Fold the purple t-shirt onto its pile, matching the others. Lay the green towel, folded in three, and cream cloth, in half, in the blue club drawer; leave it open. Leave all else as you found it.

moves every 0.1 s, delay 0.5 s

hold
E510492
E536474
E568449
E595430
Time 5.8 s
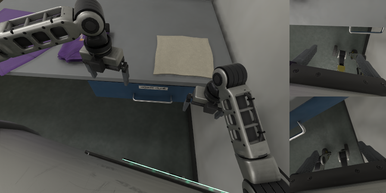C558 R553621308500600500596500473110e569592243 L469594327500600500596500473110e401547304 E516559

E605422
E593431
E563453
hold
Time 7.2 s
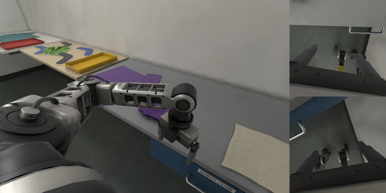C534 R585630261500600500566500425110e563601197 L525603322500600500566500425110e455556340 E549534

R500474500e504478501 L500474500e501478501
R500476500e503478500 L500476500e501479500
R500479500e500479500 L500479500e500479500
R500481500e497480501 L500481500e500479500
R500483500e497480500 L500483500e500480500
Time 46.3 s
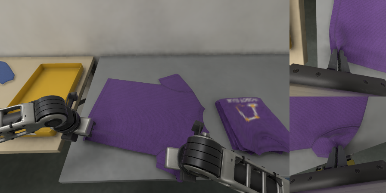C548 R527615284503598520599500486004e590588255 L446617310503598520599500486004e383556262 E500549

R502488510497500501500e503488516 L501493506497500500500
R502488510497500501500e503488515 L500493505497500501500
R502490511497500500500e504486515 L500494506498500501500
R502491513498500500500e505483516 L501495507498500500500
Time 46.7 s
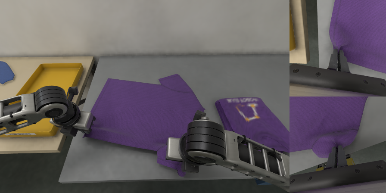C548 R528609286503599517599500486004e592583264 L446614311502599516599500486004e384556264 E500549

R503491513497500500500e506482515 L501495507497500500500
R503491513497500500500e506481514 L501494507497500501500
R503492514497500500500e506480513 L502495508497500501500
R502493514498500501500e506481512 L501497508
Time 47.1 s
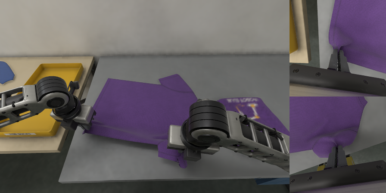C548 R528603291502599512599500486004e593576274 L447611314501599512599500486004e386555268 E500549

R503494515498500501500e505480511 L501497508498500501500
R503494515497500500500e505481510 L501497507497500501500
R503495516497500500500e504482509 L501497509497500500500
R503497516497500500500e504482509 L501498509497500500500
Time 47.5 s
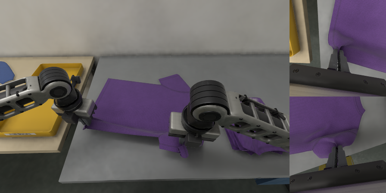C548 R529600296502600508599499486004e595570278 L447609316501600508599500486004e387555271 E500549

R503498516497500501500e504482508 L501499508497500501500
R503498515e502483507 L501499508498500501500
R502498509499500500500 L501499505
hold
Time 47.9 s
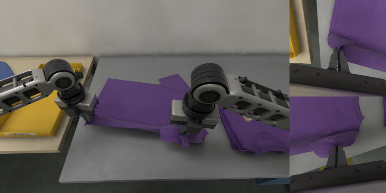C548 R530597303501600505599500486004e597561283 L448607320500600504599500486004e390555274 E500549

hold
hold
hold
hold
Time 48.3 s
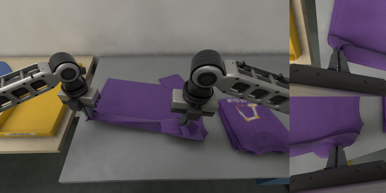C548 R532596309500600501599500486004e599554287 L448607323500600500599500486004e393555278 E500549

hold
R502500508497500501500 L500500505497500501500
R503500515493500501500 L500499509493500501500
R503500518492500501500 L501499511492500501500
R503499518492500501500 L502499510492500501500
R504501517492500501500 L502500509492500502500
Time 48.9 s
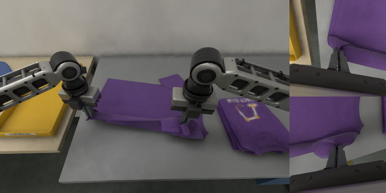C548 R532596310500600500599500486004e599553287 L449606324500600500599500486004e393555278 E500549

R504504516492500501500 L501501509492500502500
R503505515492500501500 L501502509492500501500
R502505515492500501500 L501502509492500501500
R503506514492500501500e490494509 L501504508492501502500
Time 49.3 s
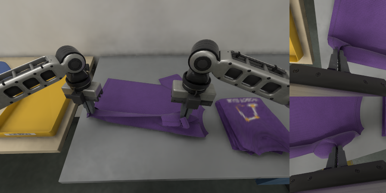C548 R533596316499600491599500486004e597553289 L449606327499600490599500486004e397555282 E500549

R503508513492500501500e491490509 L501505507492501502500e516494513
R503508513492500501500e488494509 L501505507492500501500e516492513
R502508513492500501500 L501504507492500501500e517493512
R502509512492500501500 L501505506492500502500
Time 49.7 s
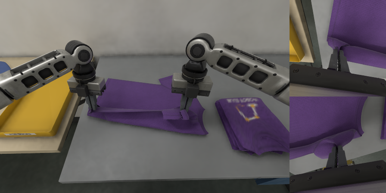C548 R534597323497597478599500486004e593552292 L450607331497597478599500486004e403555288 E500549

R503511511493500501500 L501506506493500502500
R502511510493500501500 L500506506493500501500
R502511510493500501500 L500506506492500501500
R502512509493500501500 L501507505493500501500
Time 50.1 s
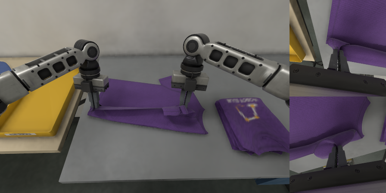C548 R535601329495593464599500486004e587550296 L450609335495593464599500486004e413553295 E500549

R502513507494499500500 L501508503495501502500
R501513506495499500500 L500507503495501502500
R501512506496500500500 L500506504496500501500
R502508504 L500504503498500500500
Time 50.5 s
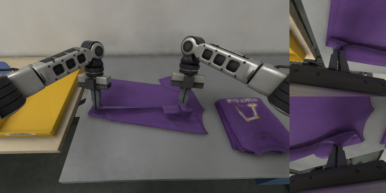C548 R536606334493588454599500486004e579551299 L451612337494588453599500486004e423552299 E500549

R501503502
hold
hold
hold
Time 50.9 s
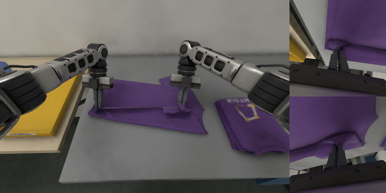C548 R536612337492584446599500486004e569552302 L451615339492584446599500486004e433552302 E500549

hold
hold
hold
hold
R500502495498500500500 L499501496498500501500
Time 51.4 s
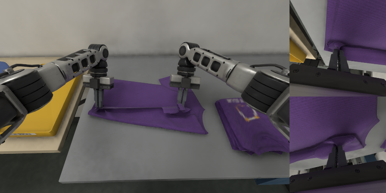C548 R536612337493584446599500486004e568552302 L451615339492584446599500486004e434552302 E500549

R499503491497500500500 L498502492497500501500
R498504490497500501500 L498502491497500501500
R498504490498500501500 L497502491497500501500
R498505489497500500500 L497502491
R498505490497500500500 L498502491498500500500
R498504490497500500500 L498502491497500500500
R499504490498500500500 L498502492497500501500
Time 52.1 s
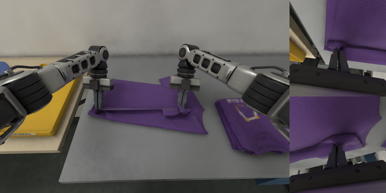C548 R536613335492582444599500486004e568553301 L451616337492582444599500486004e433553301 E500549

R500503494 L499501495498500501500
hold
R500500500499500500500
hold
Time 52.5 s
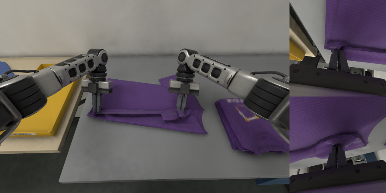C548 R535615331492580441599500486004e570555300 L450616333492580441599500486004e430554300 E500549

hold
R500496498503505498500 L499497499503495501500e486497498
R499492496505510497500 L499495498505489502500
R499489495505513496500 L499493498506486502500e473495494
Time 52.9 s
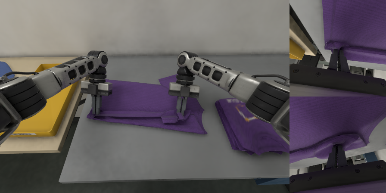C548 R535616329491579439599500486004e572557299 L449617331491579439599501486004e429555300 E500549

R499489495505514496500 L500494498506486502500
R500489496505514496500e524496492 L499493499506487502500
R500489496505514496500 L499493499506487502500
R499489496505514496500 L499493499506486503500
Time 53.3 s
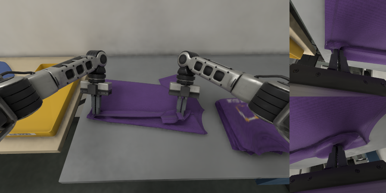C548 R534615328490581442598498481004e573557298 L449616331493580441600502491004e427555299 E500549

R499490495505514496500 L499494498506486503500
R500489496505513496500 L499493498506486502500
R500489496505513496500 L499493499506486502500
R499490495504515497500 L499494499505485502500
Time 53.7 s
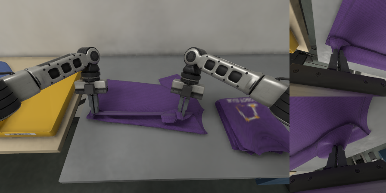C548 R534609326483586452591495459004e586556294 L449613330503586449599505514004e415553295 E500549

R499490494503516498500 L500494498504484501500
R499490494503516499500 L500494497503484500500
R499490494503516499500 L499494498503484500500
R499490493502516499500 L499494498503484500500
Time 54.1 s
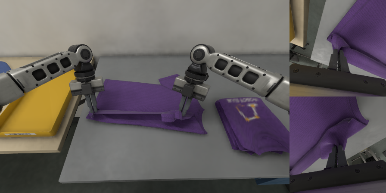C548 R534605324480591463581494441004e593555291 L449610330509590458594506535004e407553291 E500549

R499489494502516499500 L499494498503484500500
R500489494502516499500 L499494498503484500500
R500490494503516499500 L499494498503484500500
R499490494503516499500 L499494498503483500500e487496489
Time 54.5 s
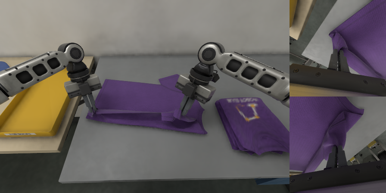C548 R533601322475593472567496425004e598554287 L449608329516592465585505553004e402553288 E500549

R499490494502516499500 L499494498502483500500
R499495494501515499500 L499497497501484501500
R499500493501515499500e508497493 L499500496501485501500
R499502493500515499500 L499502496501485501500
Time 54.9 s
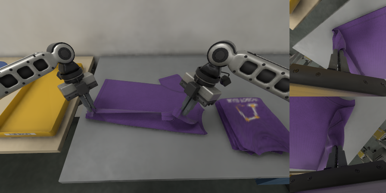C548 R533596319470594484544498410004e605553282 L449605328524594476567502574004e395553282 E500549

R499502492500515499500 L499502496501485501500
R499502492500515498500 L498502496500485502500
R500502493500515498500 L498501495500485502500
R499502493500514499500 L499501495501485501500
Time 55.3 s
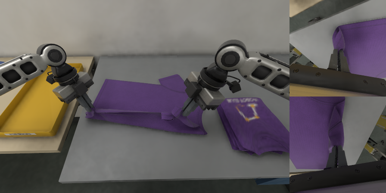C548 R532594316468595492525500403004e607552280 L449603327528595483550500586004e391552278 E500549

R499502493500513499500 L498502496501486501500
R500501495500509499500 L499501498500492501500
hold
hold
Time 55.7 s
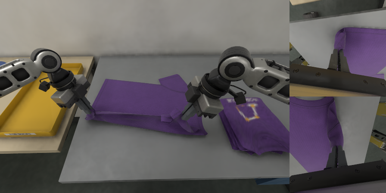C548 R531595313470595500500500400004e610552277 L448604324529595491527500596004e387552273 E500549

hold
L499500500
R500501500 L499502499500498500500
R499505497499502500500 L499507494499494500500
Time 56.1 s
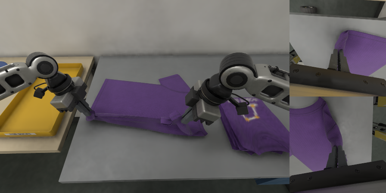C548 R531595311471595504486500401004e611553275 L448605323529595495515500599004e386552271 E500549

R499509496498504500500 L499512491498491501500
R501510503498506500500 L500511496497490501500
R502510512498506500500 L501507504497490501500
R503510516498506500500 L501505509497491501500
R503509516498507500500 L501505509497491501500
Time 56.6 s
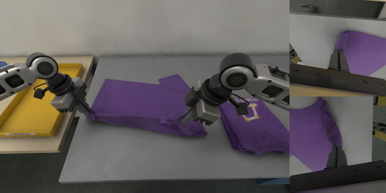C548 R531596310470595504486500401004e611553275 L448606322530595496511501599004e385552269 E500549

R503509515499507500500 L501505508497490500500
R504509515499507500500 L501505508498490500500
R504509516498506500500 L501505508498490501500
R503509516498506500500 L501505508497490501500
